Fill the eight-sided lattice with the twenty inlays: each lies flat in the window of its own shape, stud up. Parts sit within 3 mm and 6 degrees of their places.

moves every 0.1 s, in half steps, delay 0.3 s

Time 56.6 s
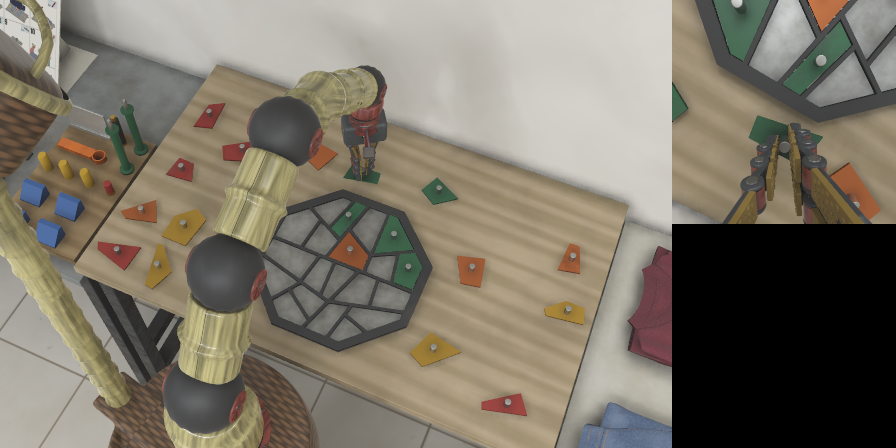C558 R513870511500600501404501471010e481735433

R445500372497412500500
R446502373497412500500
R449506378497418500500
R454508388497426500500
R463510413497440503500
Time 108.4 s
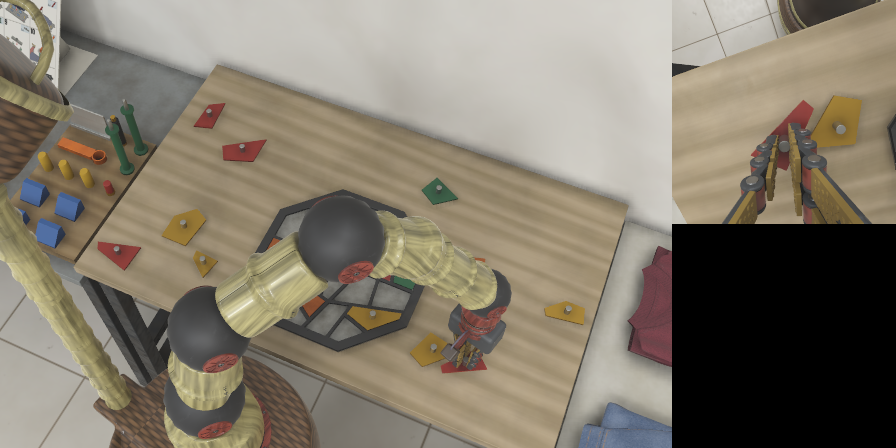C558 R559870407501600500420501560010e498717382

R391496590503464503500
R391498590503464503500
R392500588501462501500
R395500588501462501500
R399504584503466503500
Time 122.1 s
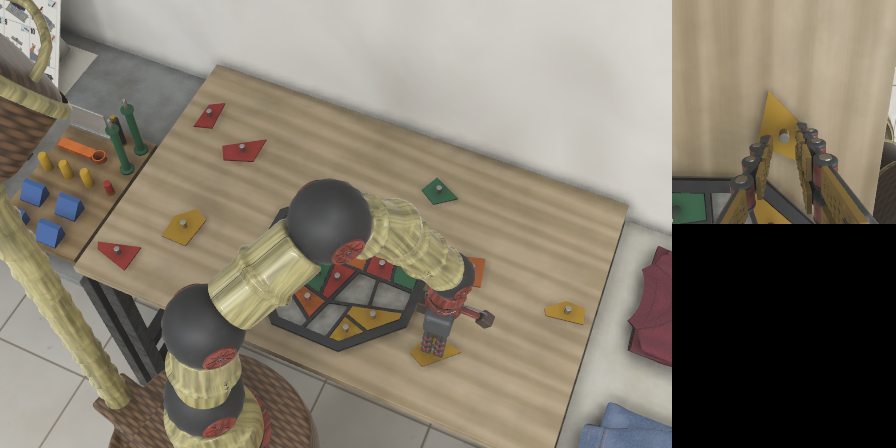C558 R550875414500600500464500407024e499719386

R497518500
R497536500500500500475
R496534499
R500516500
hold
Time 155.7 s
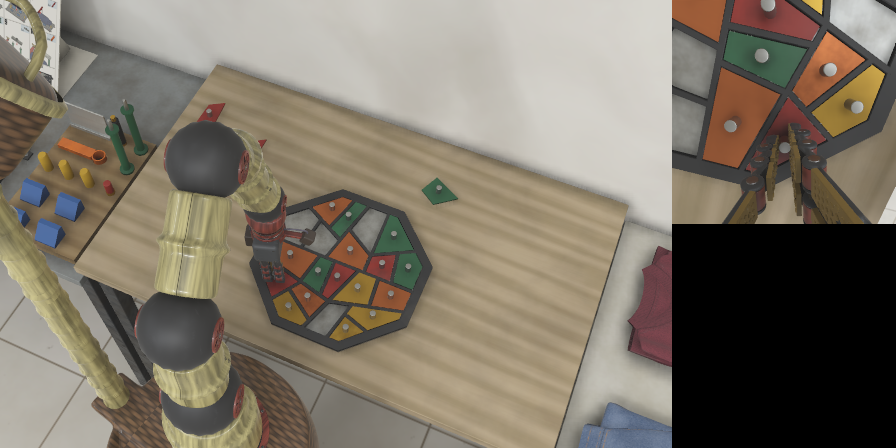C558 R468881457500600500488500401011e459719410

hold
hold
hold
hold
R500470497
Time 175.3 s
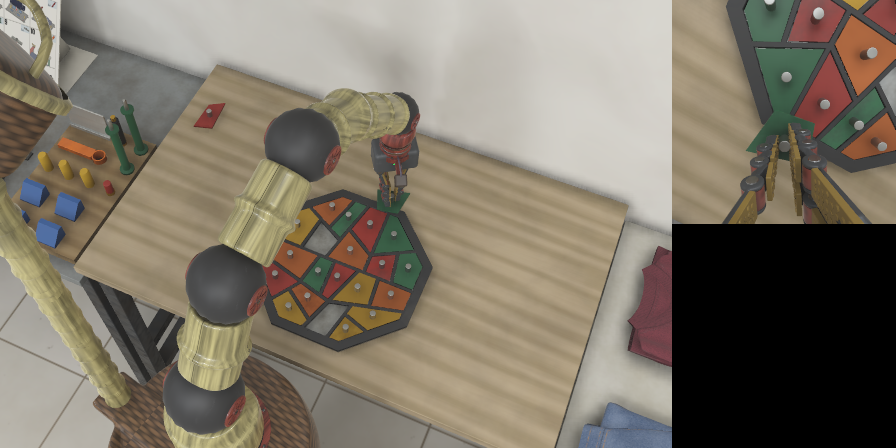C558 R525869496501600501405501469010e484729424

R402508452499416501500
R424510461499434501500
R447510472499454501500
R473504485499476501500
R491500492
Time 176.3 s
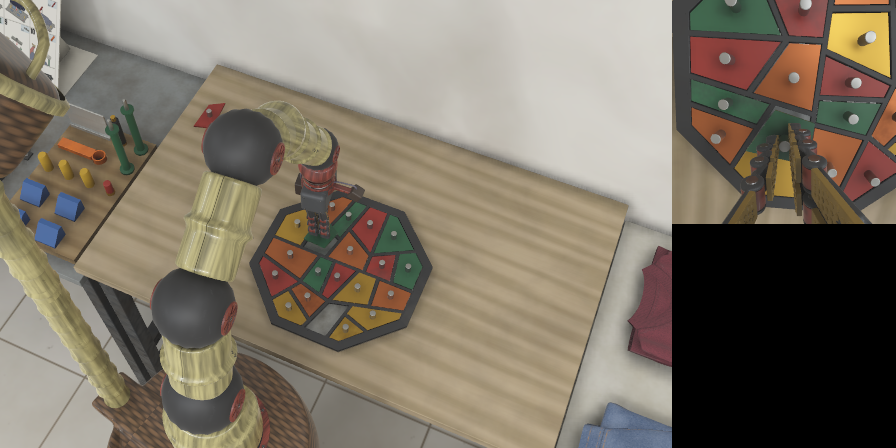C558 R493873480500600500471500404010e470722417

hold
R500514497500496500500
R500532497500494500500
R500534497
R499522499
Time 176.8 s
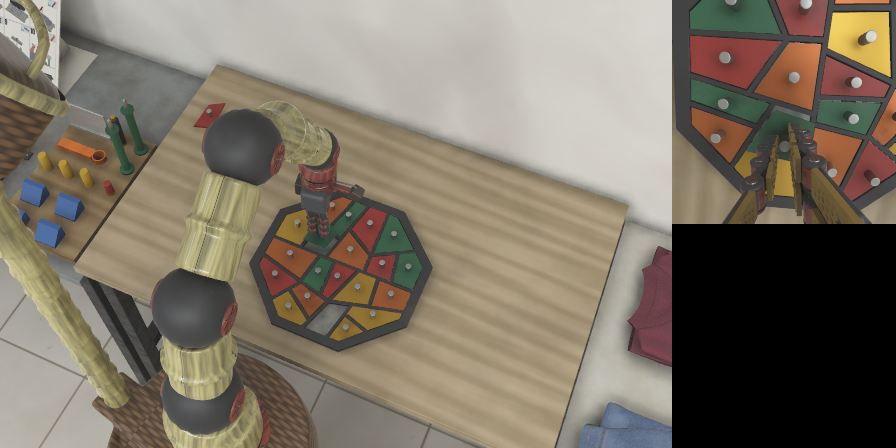C558 R493873480500600500472500404010e470722418

R500512497
R500508497
hold
R500498497
hold
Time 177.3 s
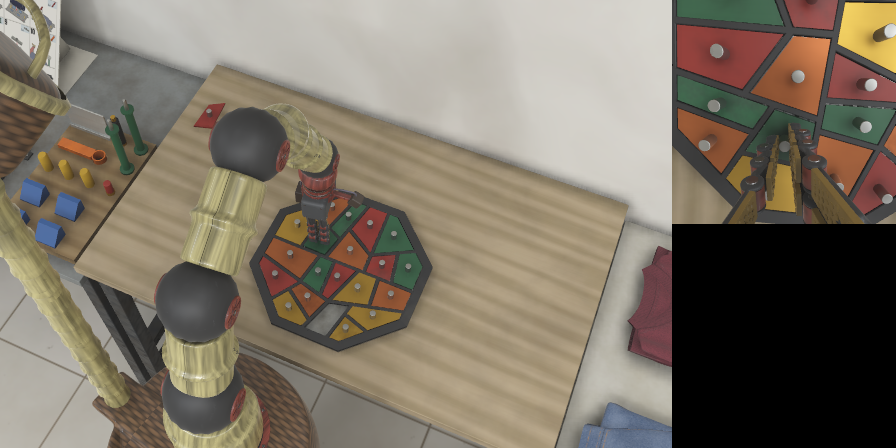C558 R492881480500600500474500403010e471726422

hold
hold
R500498497500500500514
hold
hold
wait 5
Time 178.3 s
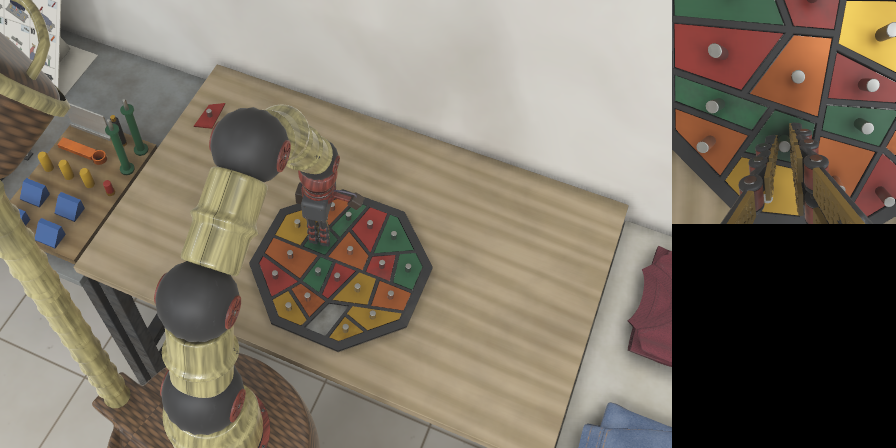C558 R492881480500600500474500403019e471727422

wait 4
R501496496
hold
hold
R500496497
hold
R500492497
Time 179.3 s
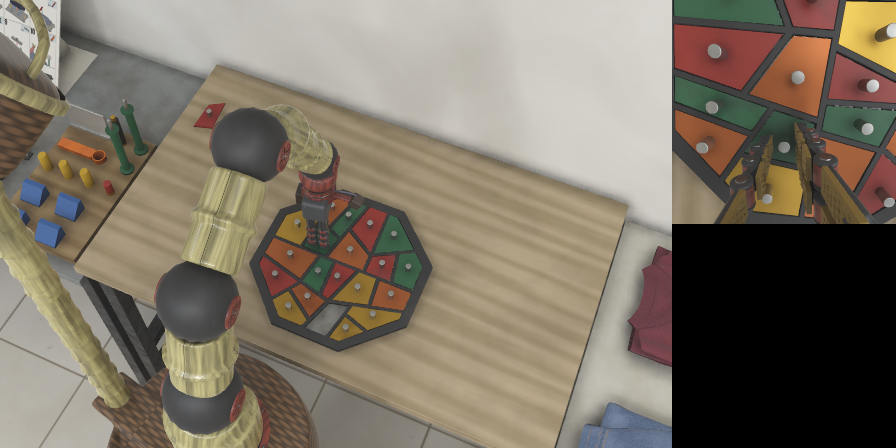C558 R492881480500600500474500403025e471726422

R500472497
R497452500
R485454516
R470472535
R452486562
R439490583
R429492593
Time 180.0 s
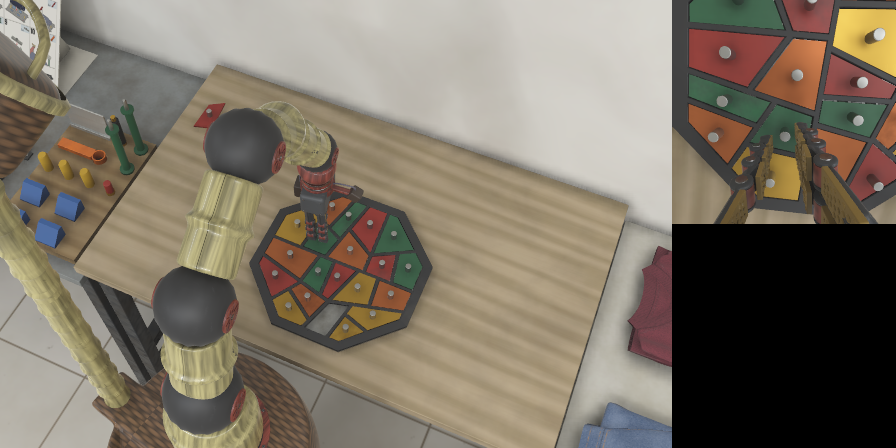C558 R490874482500600500474500403025e468723420

R425494594
R422494597
R422496597
R424496599
R424496599
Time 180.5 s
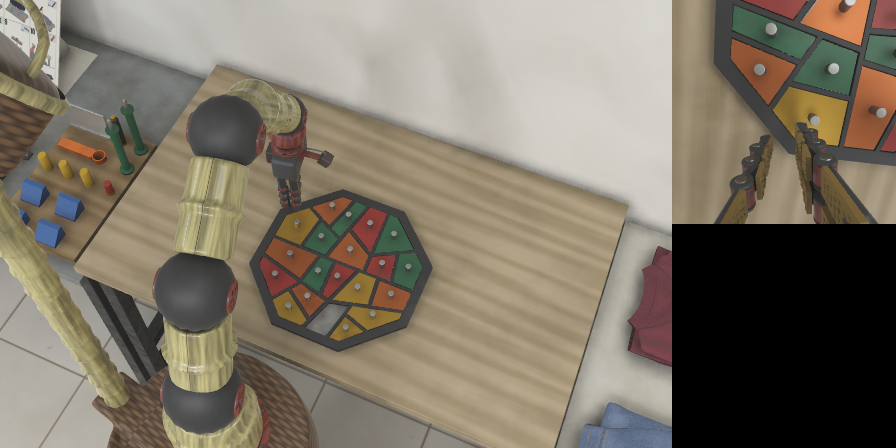C558 R473872505500600499474499403025e460730432

R423494600
R421496599
R422496597
R425496597504502501500
R425496600
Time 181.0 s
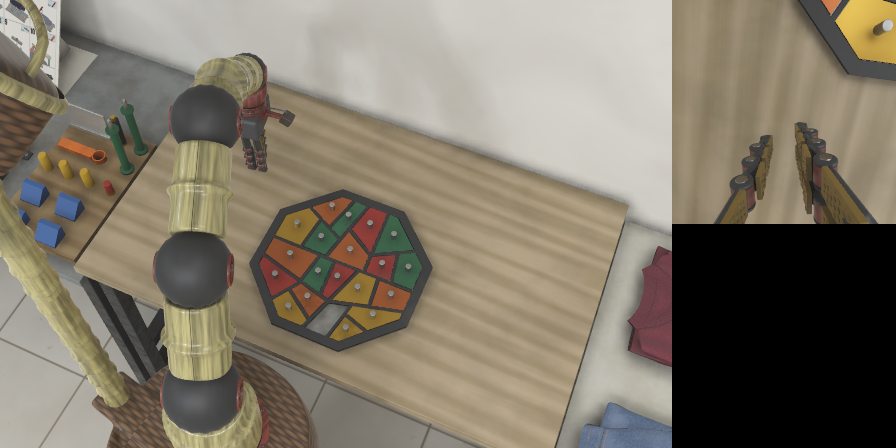C558 R453872532500600499474499403025e450743447

R425500597
R429504590
R436508583
R450510565
R466510545
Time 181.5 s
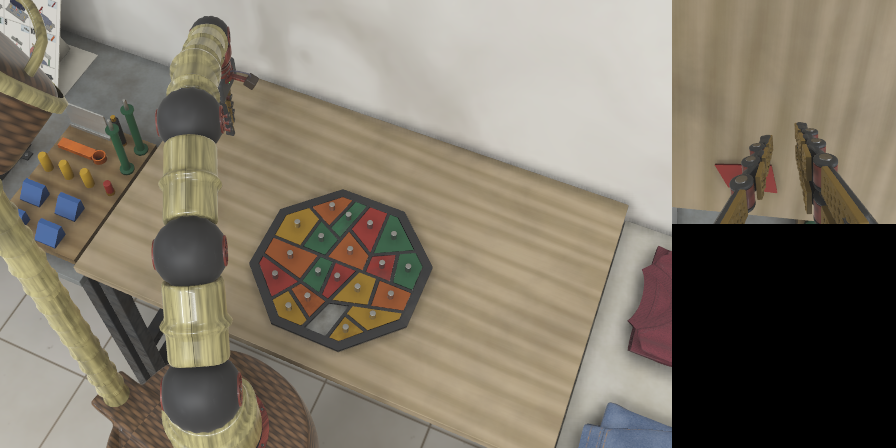C558 R433873558500600499473499404025e440764462

R484504520
R494498503
hold
hold
hold
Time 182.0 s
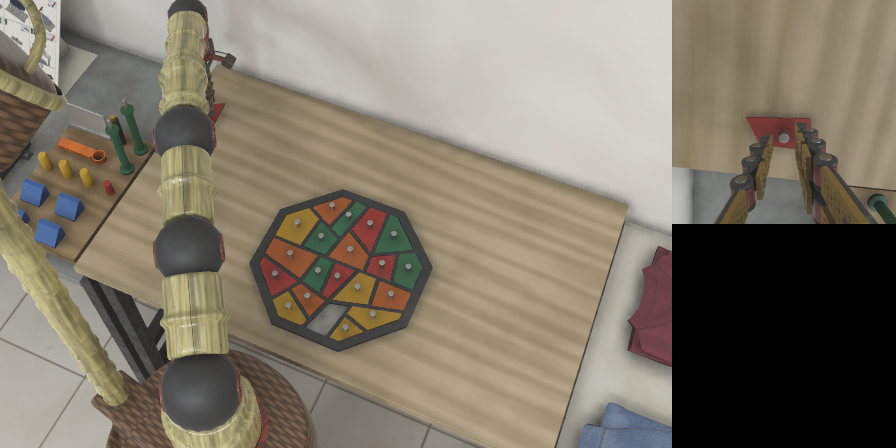C558 R422876571500600500474500404025e436781468

hold
hold
R501496493
hold
hold
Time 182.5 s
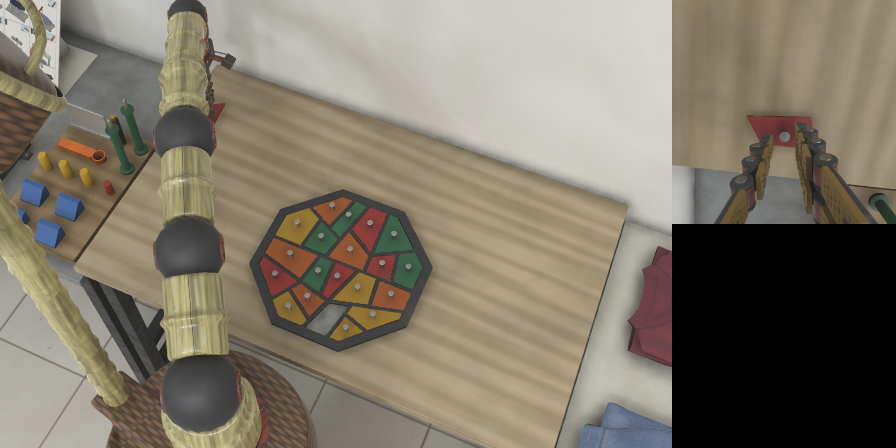C558 R422876571500600500474500404025e436781468

hold
R501518496
R501536496500500500475
R501536493
R500514494
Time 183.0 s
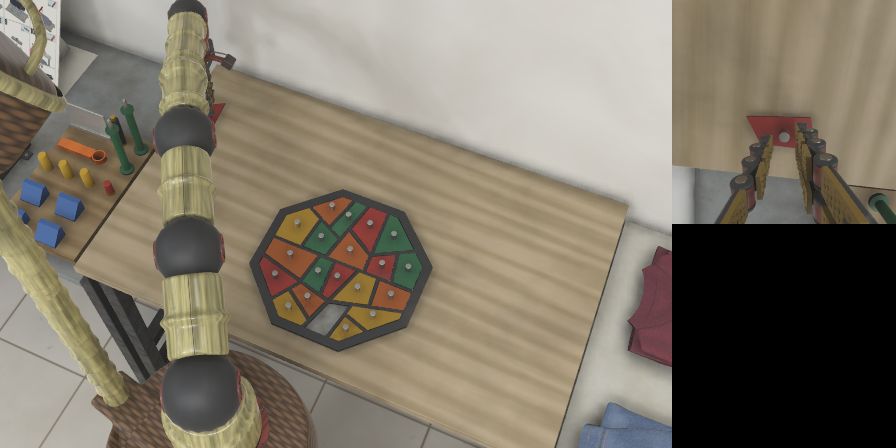C558 R422876571500600500474500404025e436781468

R501498493
R501496493
hold
hold
hold
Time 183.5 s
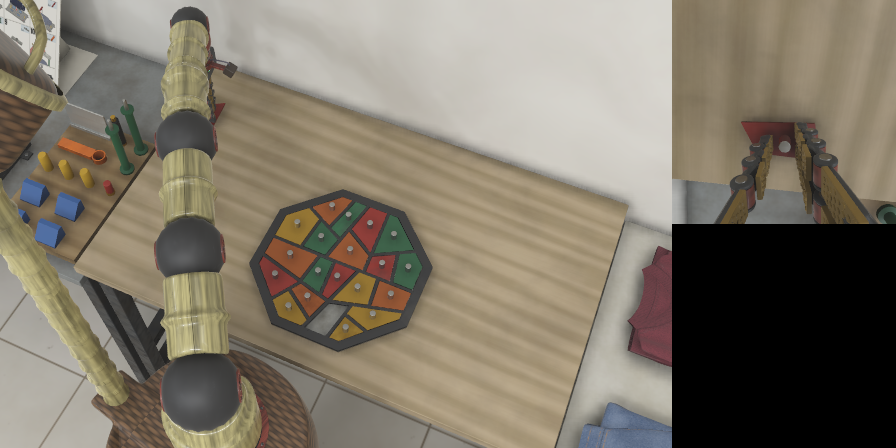C558 R423883571500600500474500404020e436784469

hold
R500474494
R503454491
R512440476500502500500
R524446448
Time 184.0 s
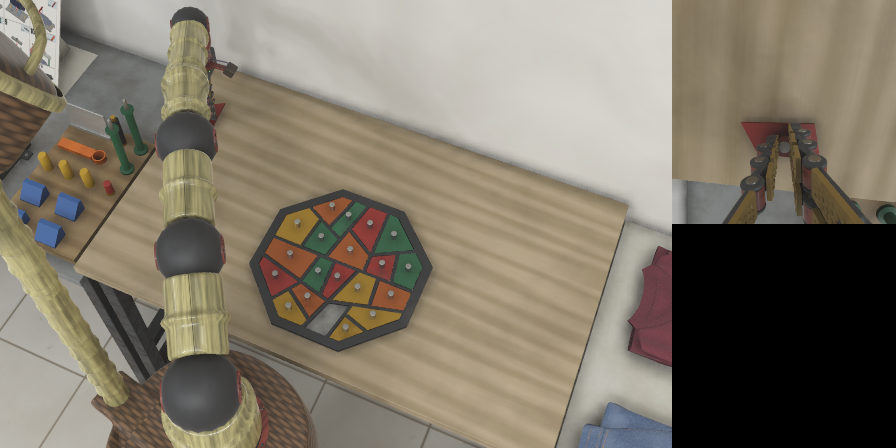C558 R423883571500600500474500404010e436784469

R536458427500504500500
R544470412500506500500
R552484398499506499500
R556488391499506499500
R560492383497506500500
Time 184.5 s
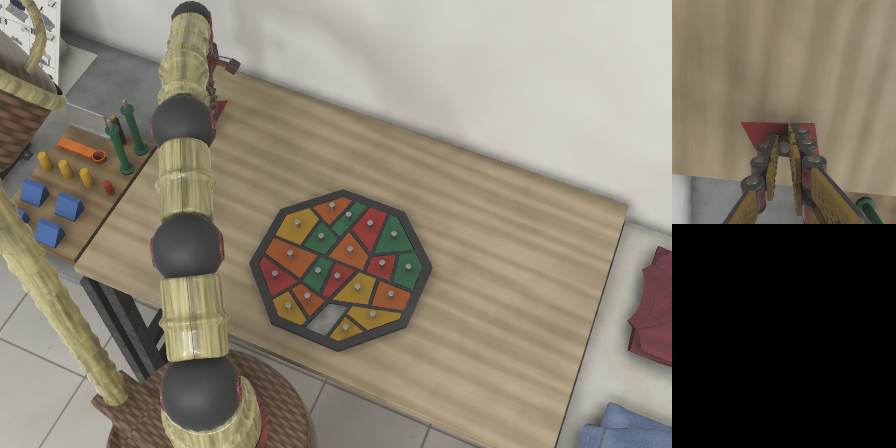C558 R428872560500600501471501404010e439760459

R561494382497508500500
R561496382497508500500
R560496381497506500500
R559496382499506499500
R560496383499508499500
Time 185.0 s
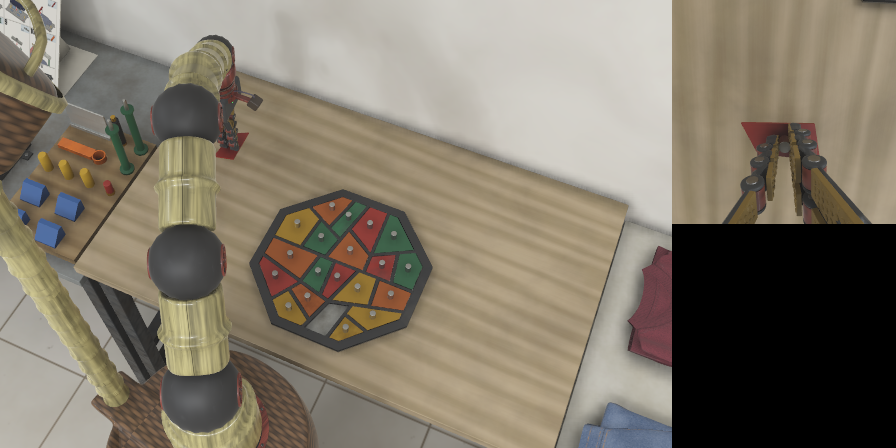C558 R443870532500600501465501406010e447738442

R560496384497508500500
R561496382497506500500
R561496382499506499500
R560496383499506499500
R560496384497508500500
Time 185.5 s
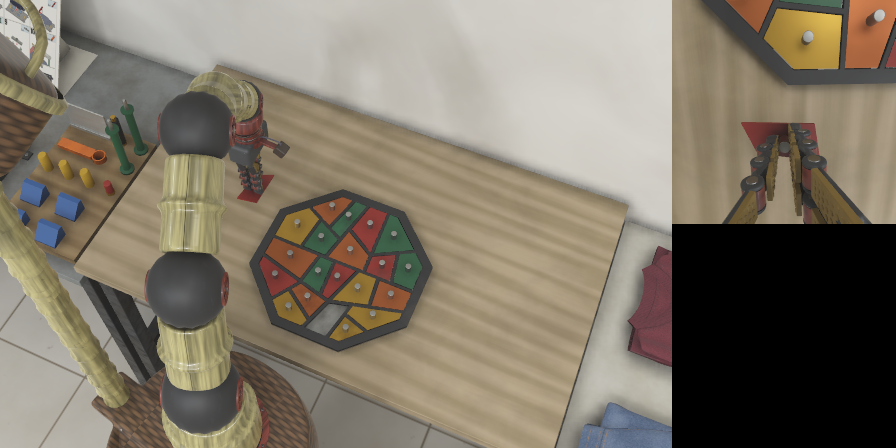C558 R459870502500600501460501409010e455724425

R560496384497508500500
R560496383499508499500
R561498382499506499500
R561498382499506499500
R563500383499506499500
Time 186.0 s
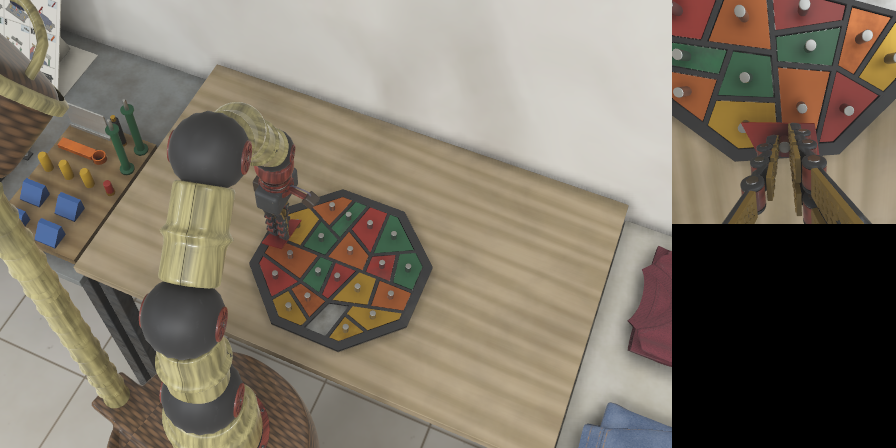C558 R474870472499600501454501411010e461716408

R560502389499506499500
R555506398497506497500
R544510415496506499500
R533512438
R520508464499502499500
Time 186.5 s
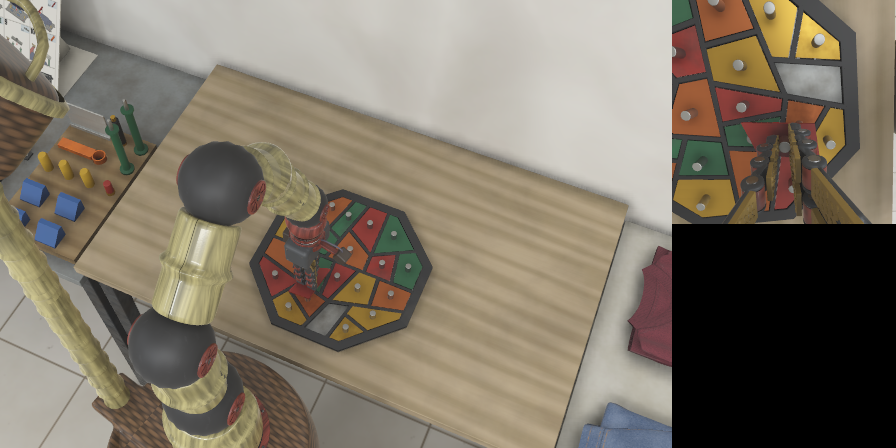C558 R490871443499600502449501414010e466712393

R509500484
hold
hold
hold
hold
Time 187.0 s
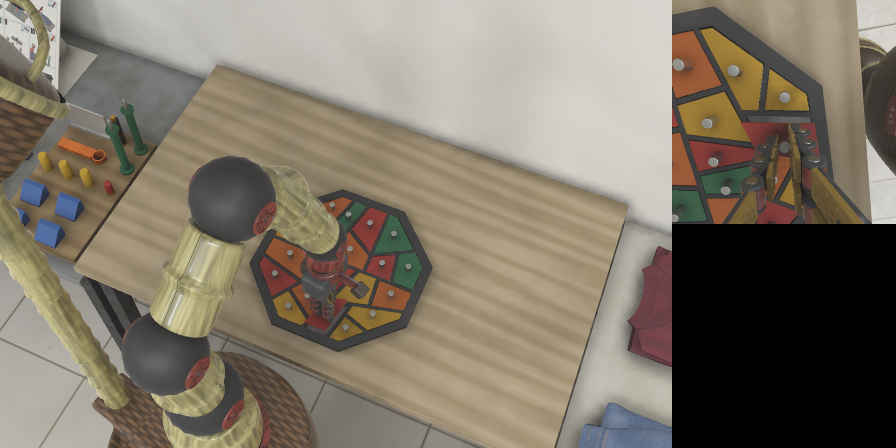C558 R496873432500600500447500415010e468712390

hold
R501496501
hold
hold
hold
R501514496
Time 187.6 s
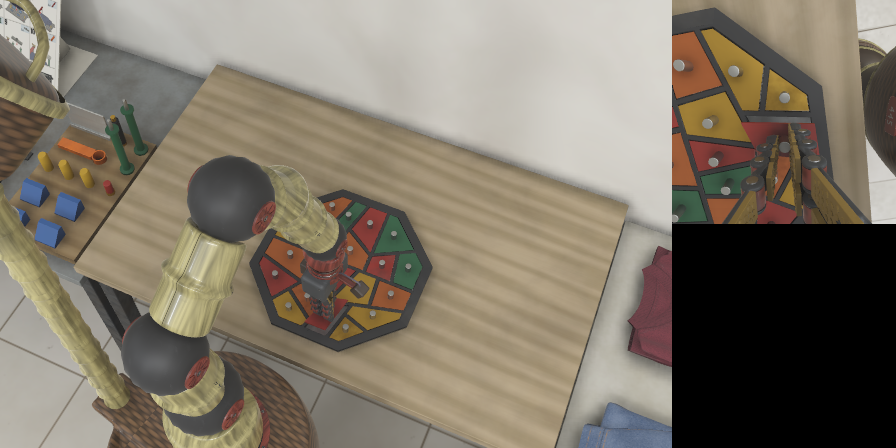C558 R496873432500600500447500415010e469712390

R500530494500502500500
R498532496
R500520500
R500512497
R500510497
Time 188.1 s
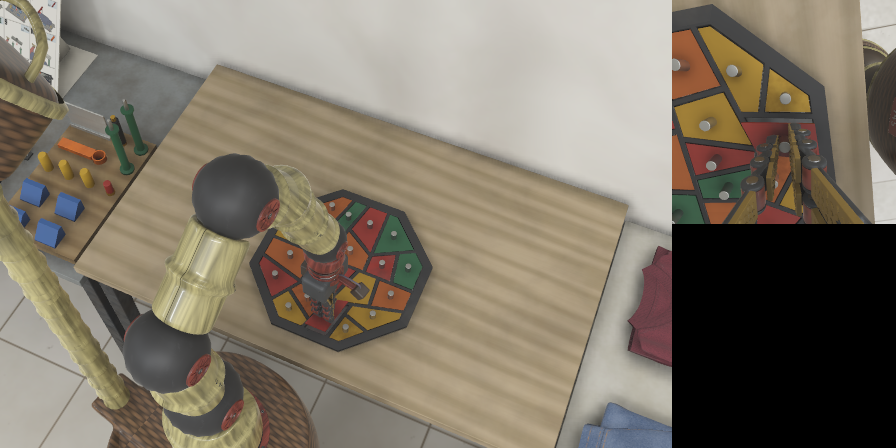C558 R496878432500600500446500416010e471715394

R500504497
hold
hold
R500498497500500500514
hold
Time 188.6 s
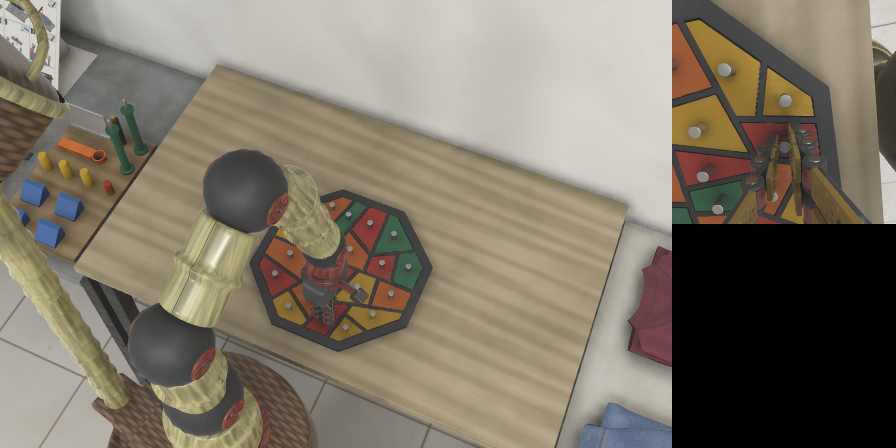C558 R496881432500600500446500416010e472716396

hold
hold
hold
hold
hold
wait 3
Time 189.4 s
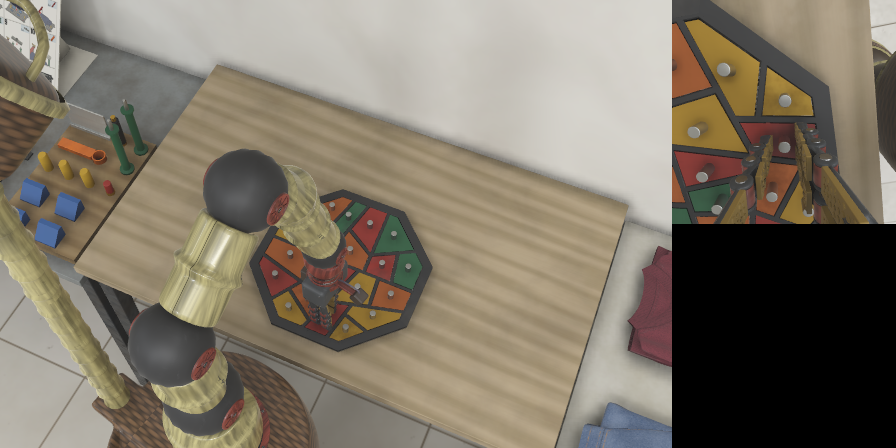C558 R496881432500600500446500416024e472716396

R500474497
R500448497500500500540
R501420499500500500540
R501406496500500500540
R501392496500500500540
R501386496500500500540
R501392499499500501540
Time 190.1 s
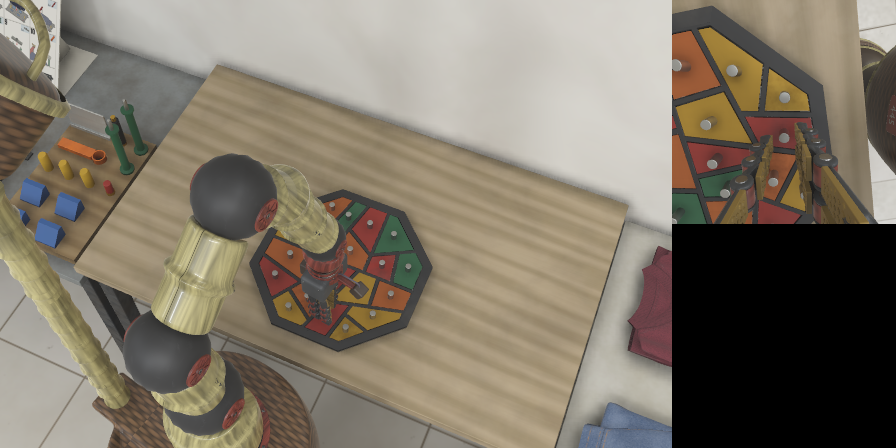C558 R496870432500600500446500416027e465709385

R501408499499500501540
R501432499499500501535
R501454499
R501476499
hold
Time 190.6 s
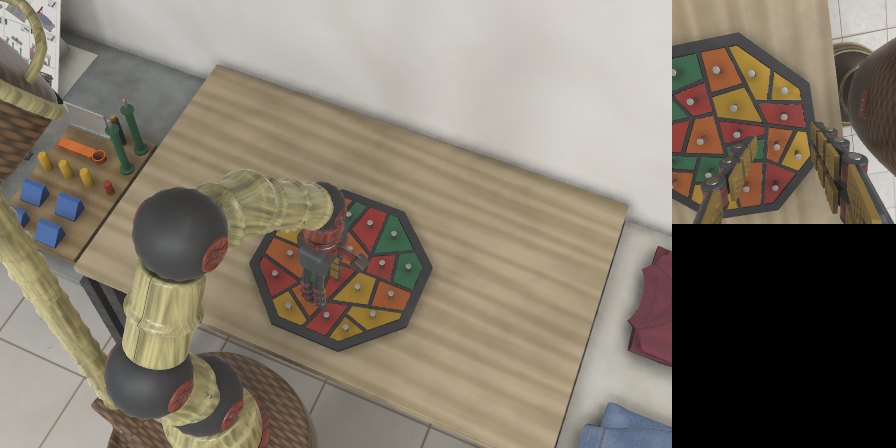C558 R496844432500600500446500416064e454701368

hold
hold
hold
hold
hold
